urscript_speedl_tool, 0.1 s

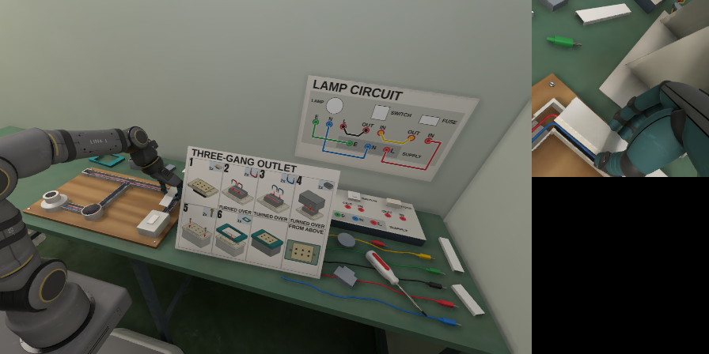R -267 530 613, -17 97 15, 96 20 -20, 23, tips 12 17 104, 18 52 105, 3 53 105. Base. Camera 600, 5 58 81, 100 -8 0

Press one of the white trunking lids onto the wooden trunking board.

speedl(in_tool([0.000, 0.000, 0.000, 0.00, 0.00, 0.00]), a=5)
rq_move(231)
set_thumb([0.000, 0.000, 0.000])
set_index([0.000, 0.000, 0.000])
set_middle([0.000, 0.000, 0.000])
set_base([0.000, 0.000, 0.00])
